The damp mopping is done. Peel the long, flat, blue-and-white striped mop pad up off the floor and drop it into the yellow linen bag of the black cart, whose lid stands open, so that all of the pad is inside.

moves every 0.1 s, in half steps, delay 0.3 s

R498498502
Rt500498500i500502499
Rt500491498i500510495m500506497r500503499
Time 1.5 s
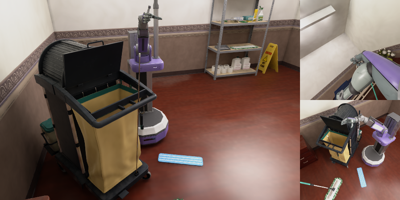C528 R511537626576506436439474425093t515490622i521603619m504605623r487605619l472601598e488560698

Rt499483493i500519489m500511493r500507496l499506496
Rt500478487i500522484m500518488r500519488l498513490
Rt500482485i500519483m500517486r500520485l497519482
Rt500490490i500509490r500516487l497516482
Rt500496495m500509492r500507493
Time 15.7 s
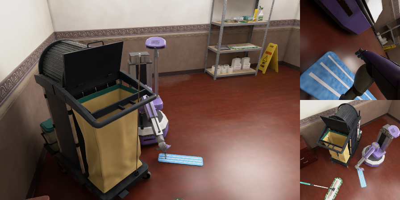C528 R543897683525597494516502599093t515463605i521631599m504632603r487632600l468624577e522835677

R500548496
R500532498
R500522500
R500516502
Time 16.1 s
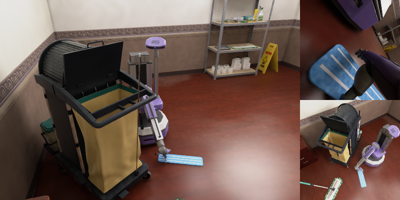C528 R543909681525597495515501599093t515463605i521631599m504632603r487632600l468624577e523846674

Rt503500500
hold
Rt504500500
Rt505500500
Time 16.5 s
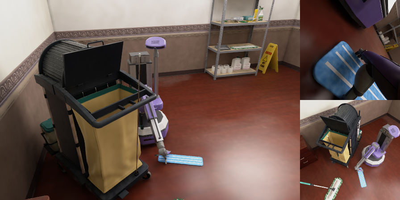C528 R543912680525597493515504599093t512463605i521631599m504632603r487632600l468624577e522847675

R502502502t503503502i500496503m500496503r500496504l502497504
R502486504t503507505i500493507m500493507r500492507l502495507
R502480504t502509508i500490509m500490509r500490509l503493509
R502484504t501511509i500489509m500489509r500489508l502492509
Rt500512508i500489508m500489508r500489508l502491509
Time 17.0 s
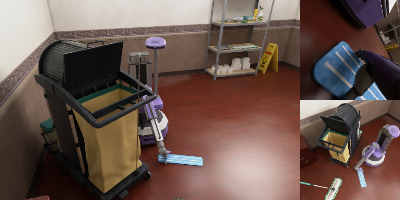C528 R543911681525597493515503599093t514464606i521627602m504629606r487628603l469621580e522846675

Rt500507505i500493505m500489507r500489507l501490509
Ri500496502m500499500r500496503l500496504
Rt501506503r500499500
Rr500499501l500501499
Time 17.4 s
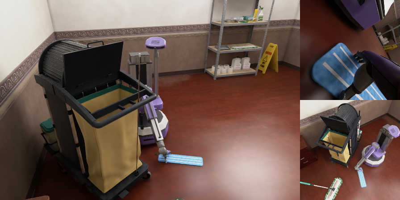C528 R543909681525597495515501599093t515472613i521619610m504618616r487616613l472610592e523845675

Rt500506503i500495503m500497501r500499501l500499501
R500498500i500494503m500496502r500498501
R500498500t500504502i500493503r500495502
R500496500
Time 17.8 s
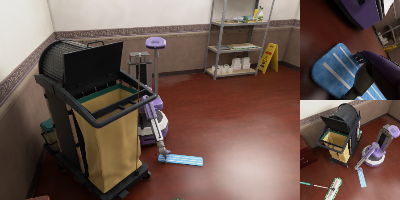C528 R543909681525597495515501599093t515476615i521619610m504618615r487617613l471609593e523845675

R500494500t500506503i500493503r501497501
R500494500t500507503m500496501
R500496500t500509504i500492504m500495502l500499501
R500496500t500510504r500499500
